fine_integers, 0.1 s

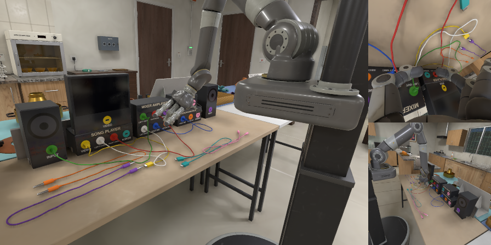R 526 -45 114, 36 46 -81, -30 88 37, 27, tips 0 -26 158, 30 125 157, 0 24 160, -30 124 158. Base. Camera -7 718 437, 47 -82 -32, -86 -51 4
52635,-4469,11383,-3059,26167,6083,2654,0,-2606,15774,3034,12495,15681,0,2378,16013,-3034,12394,15774,0,0,0

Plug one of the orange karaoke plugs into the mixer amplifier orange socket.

52794,888,11859,-4240,26077,6825,2648,0,-2674,15800,3034,12410,15687,0,2400,16021,-3034,12507,15697,-13,0,-2
